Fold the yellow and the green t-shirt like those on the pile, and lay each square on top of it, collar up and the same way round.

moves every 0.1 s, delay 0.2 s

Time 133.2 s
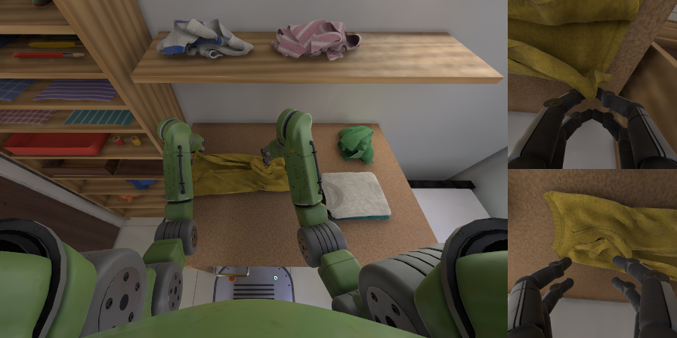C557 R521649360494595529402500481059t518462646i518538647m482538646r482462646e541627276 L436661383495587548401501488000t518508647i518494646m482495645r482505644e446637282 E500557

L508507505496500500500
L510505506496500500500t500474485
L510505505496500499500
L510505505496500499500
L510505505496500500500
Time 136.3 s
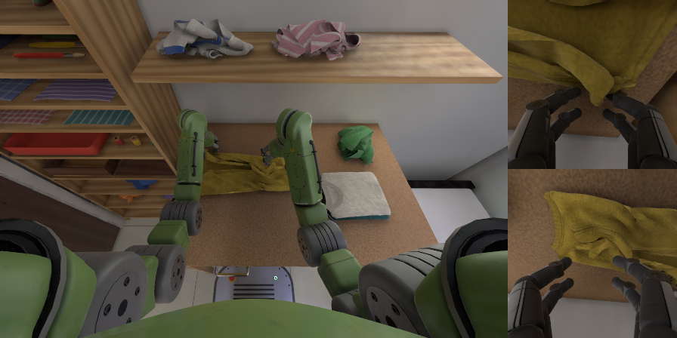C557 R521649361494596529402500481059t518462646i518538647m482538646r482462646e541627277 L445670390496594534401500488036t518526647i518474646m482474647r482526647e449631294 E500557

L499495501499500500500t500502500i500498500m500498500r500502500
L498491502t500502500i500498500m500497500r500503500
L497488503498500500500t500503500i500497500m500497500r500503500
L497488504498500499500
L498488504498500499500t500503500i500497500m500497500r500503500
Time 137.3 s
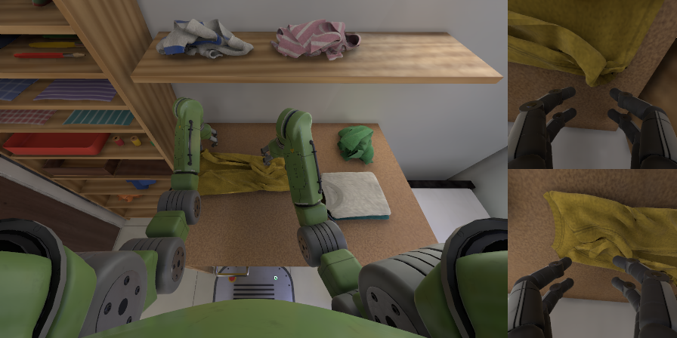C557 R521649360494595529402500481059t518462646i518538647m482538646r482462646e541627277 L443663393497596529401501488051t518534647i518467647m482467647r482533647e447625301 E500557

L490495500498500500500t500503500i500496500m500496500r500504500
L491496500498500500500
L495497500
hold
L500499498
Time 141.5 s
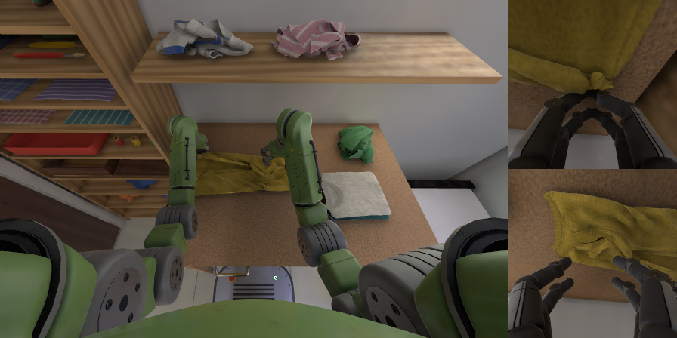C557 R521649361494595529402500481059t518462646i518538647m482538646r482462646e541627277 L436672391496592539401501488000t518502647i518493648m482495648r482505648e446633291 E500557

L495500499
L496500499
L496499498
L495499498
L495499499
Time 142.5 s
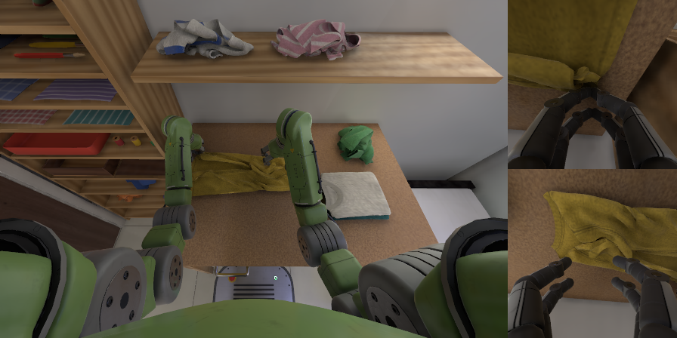C557 R521649361494596529402500481059t518462646i518538647m482538646r482462646e541627277 L431673390496592539401501488000t518502647i518493648m482495648r482505648e444633291 E500557

hold
hold
L500499499
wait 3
L501495500
L501491501
L501489502
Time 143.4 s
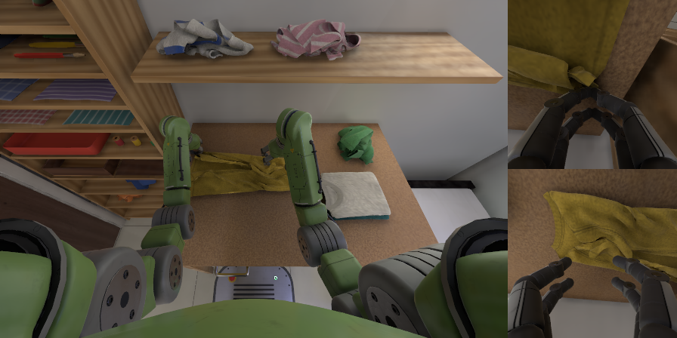C557 R521649361494596529402500481059t518462646i518538647m482538646r482462646e541627277 L430672390496592539401501488000t518502647i518493648m482495648r482505648e444633291 E500557

L502489502
L504489502499500500500
L507489503497500500500
L508490504496500500500
L508491504496500500500
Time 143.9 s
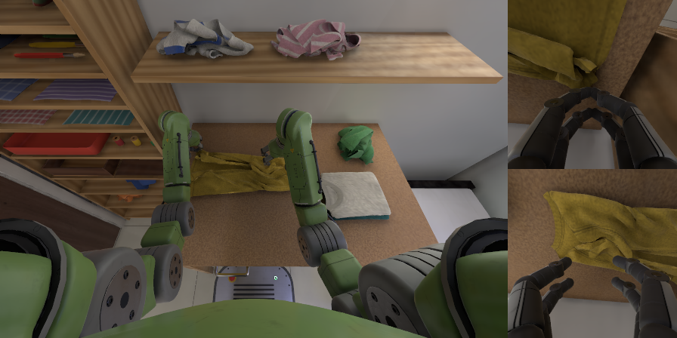C557 R521649361494596529402500481059t518462646i518538647m482538646r482462646e541627277 L432667391496592538401501488000t518502647i518493648m482495648r482505648e444630295 E500557

L508491504497500499500t501502499i500503499m500501499r500499499
L508490503497500499500
L508490503497500500500t500501499
L508491503497500500500t500495497i500508496m500508496r500492496
L505494502t500492496i500512494m500512494r500488494
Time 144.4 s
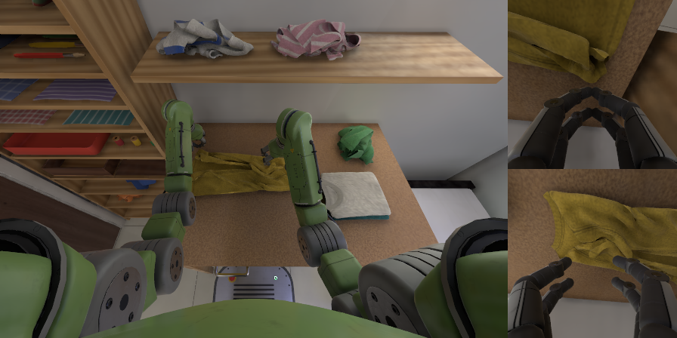C557 R521649360494596529402500481059t518462646i518538647m482538646r482462646e541627277 L436663393497595532401501488000t519506647i518493648m482493648r482506648e445625300 E500557

Lt500494497i500508496m500508496r500492496
Lt500496498i500506497m500506497r500494497
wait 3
L500500498t500497498i500505497m500505497r500495497
L500501498t500500499i500502498m500502498r500498498
L500501498t500506499i500495499m500494499r500506499
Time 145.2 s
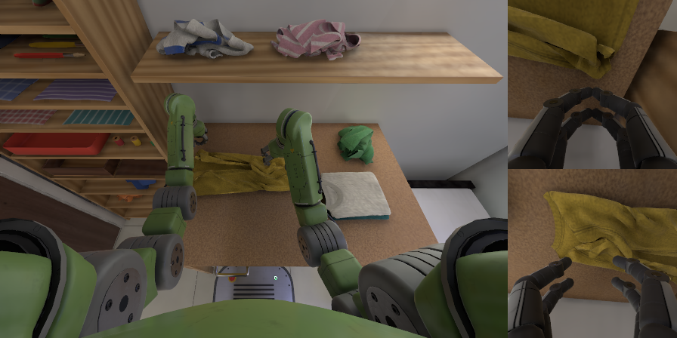C557 R521649360494596529402500481059t518462646i518538647m482538646r482462646e541627277 L437661394497595530401500488000t518506647i518494647m482494647r482506647e445624302 E500557

L500500498t500504500i500496500m500496500r500504500
L499500497501500500500t500508500i500492500m500492500r500508500
L499501497t500504500i500495500m500495500r500505500
Lt500506500i500494500m500494500r500506500
L499501498
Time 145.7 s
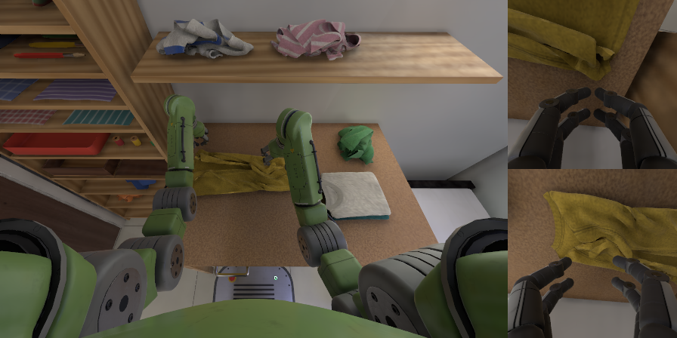C557 R521649360494596529402500481059t518462646i518538647m482538646r482462646e541627277 L437662394497595531401501488010t518513646i518488646m482488646r482512646e445625301 E500557

L499501497t500504500i500495500m500496500r500505500
L500501497501500500500m500497500
L500501497t500503500i500497500m500496500r500504500
Lt500503500i500497500m500496500r500503500
L499500498t500503500i500497500m500496500r500503500
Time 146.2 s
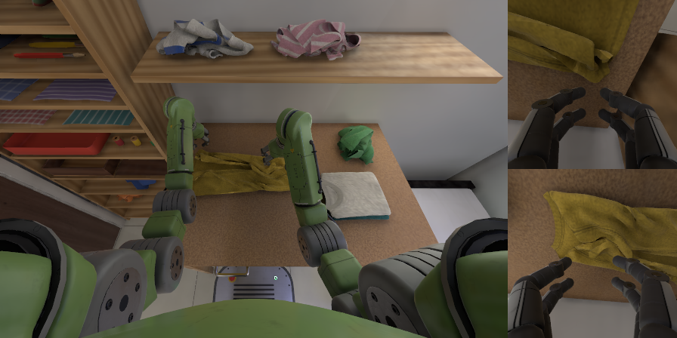C557 R521649360494596529402500481059t518462646i518538647m482538646r482462646e541627277 L437663393497595531401501488022t518519646i518481646m482481646r482519646e445626299 E500557

Re500499501 L499501498501500501500t500503500i500496500m500497500r500503500e500505500
L499501498t500504500i500496500m500497500r500504500
L500501497m500497500
Lt500503500i500496500m500496500r500504500
L499501497501500500500t500503500m500496500
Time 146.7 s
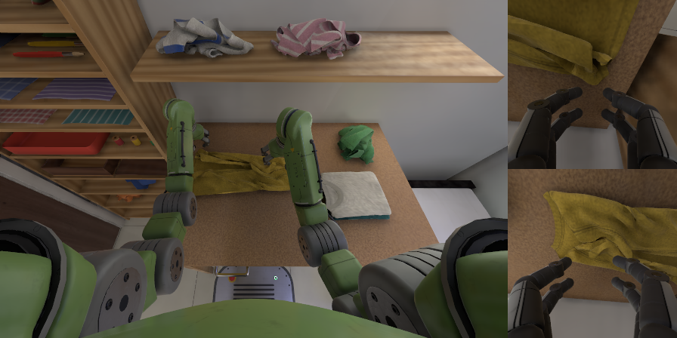C557 R521648361494596529402500481059t518462646i518538647m482538646r482462646e541626277 L436663392496595532401500488032t518524646i518476646m482476647r482524646e445627299 E500557

L499501498t500504500i500496500m500496500r500504500
L500501498i500497500
L500501498t500503500i500496500m500497500r500504500
L500501497t500503500m500497500
L499501497501500500500t500504500i500496500m500496500r500504500
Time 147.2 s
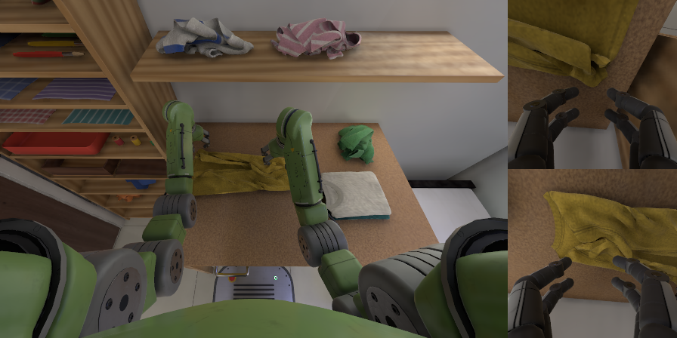C557 R521648361494596529402500481059t518462646i518538647m482538646r482462646e541626277 L436664392496594533401500488042t518529646i518471647m482471647r482529646e445628297 E500557

L499501498
L500505498
L500510498
L501513499
L501512499
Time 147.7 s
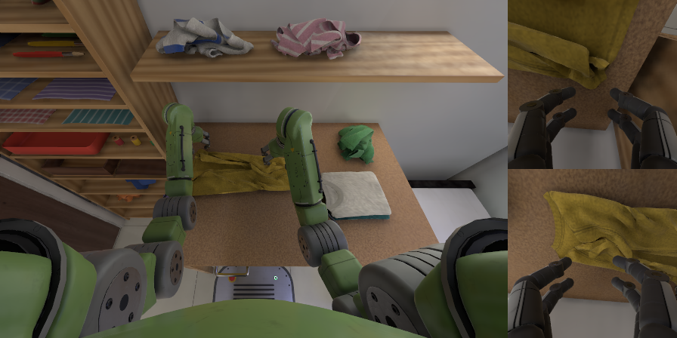C557 R521648361494595529402500481059t518462646i518538647m482538646r482462646e541626277 L435667391496594534401500488050t518533646i518467646m482467647r482533646e445629296 E500557

L501507499
hold
hold
L500499499
hold
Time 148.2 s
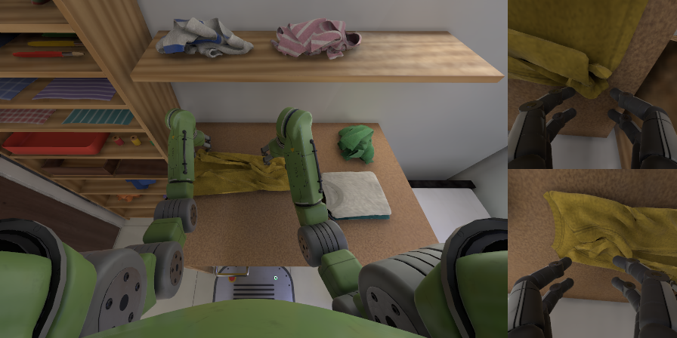C557 R521648361494595529402500481059t518462646i518538647m482538646r482462646e541626277 L435670391496594534401500488050t518533646i518467646m482467647r482533646e445630295 E500557

L500501499
L500503499
L500504499
L500504499
hold
hold
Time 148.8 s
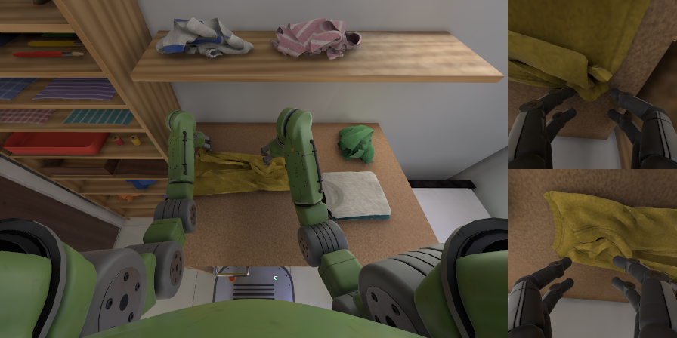C557 R521648361494596529402500481059t518462646i518538647m482538646r482462646e541626277 L435672391496594534401500488050t518533646i518467646m482467647r482533646e445631295 E500557

hold
Li500501500m500502500r500499500
Lt500495500i500508499m500509499r500492499
Lt500499500i500502500m500502500r500498500
Lt500496500i500506499m500506499r500494499
Lt500491498i500513497m500512497r500488497
Lt500500501i500501500m500501500r500500501
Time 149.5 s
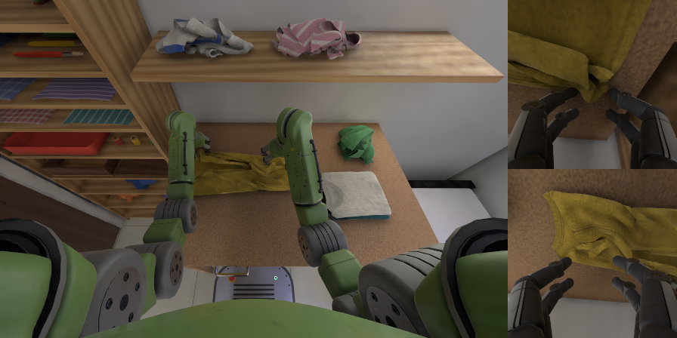C557 R521648361494596529402500481059t518462646i518538647m482538646r482462646e541626277 L435672391496594534401500488044t518531646i518471646m482472646r482529646e445631295 E500557

Lt500496500i500506500m500506500r500495500
Lt500497500m500504500r500496500
Lt500492498i500509498m500510498r500490498
Lm500507499r500493499
Lt500494499i500508498m500507498r500493498
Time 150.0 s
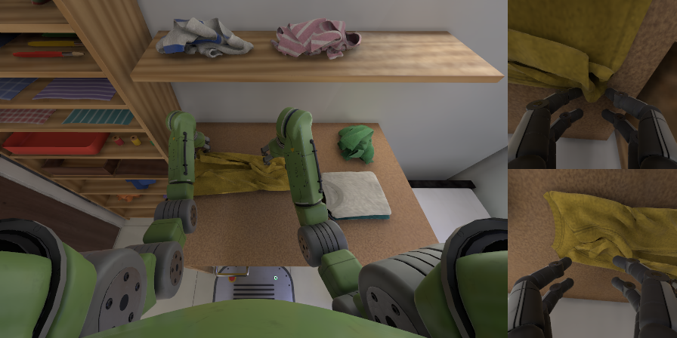C557 R521648361494596529402500481059t518462646i518538647m482538646r482462646e541626277 L435672391496594534401500488028t518523646i518479645m482481645r482520645e445631295 E500557

Lt500497500i500504500m500503500r500497500
Lt500495499i500508498m500506498r500493498
Li500505499m500505499r500495499
Lt500493498i500510497m500509497r500491497
Li500507498
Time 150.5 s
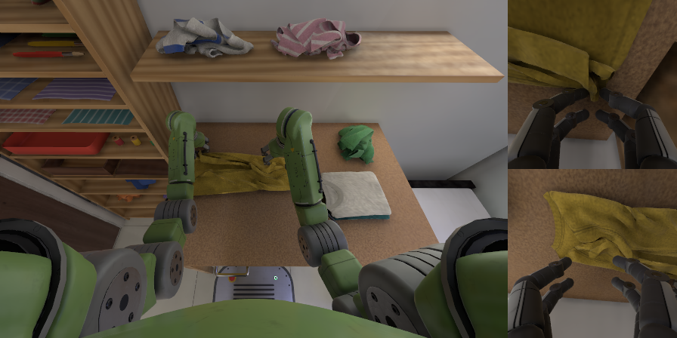C557 R521648361494596529402500481059t518462646i518538647m482538646r482462646e541626277 L435672391496594534401500488011t518515644i518489643m482490643r482511643e445631295 E500557

Lt500490497i500513495m500512495r500488495
Lt500492498i500510496m500511496r500489496
Lt500487495i500518491m500518491r500482491
Lt500487494r500482491
Lt500482491i500525486m500524486r500476486
Li500525485m500525485r500475485
Lt500481490i500526484r500474485
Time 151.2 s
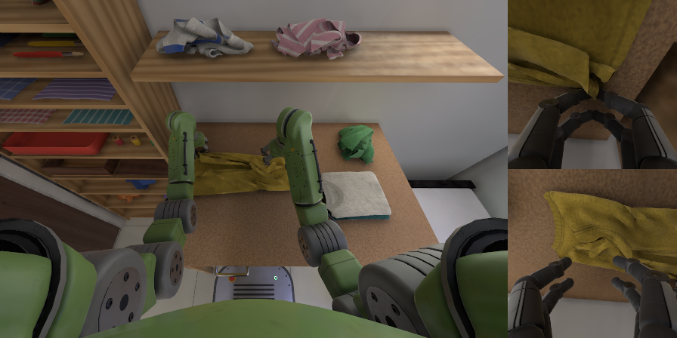C557 R521648361494596529402500481059t518462646i518538647m482538646r482462646e541626277 L435672391496594534401500488000t518510644i518494643m482496643r482505643e445631295 E500557

Li500527483m500526484
Lt500480490r500474484
hold
Lr500473483
Lt500480489i500528483m500527483
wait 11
L500497498501500500500
L500495496502500500500
L499494494502500501500
L499493494503500501500
L499493494
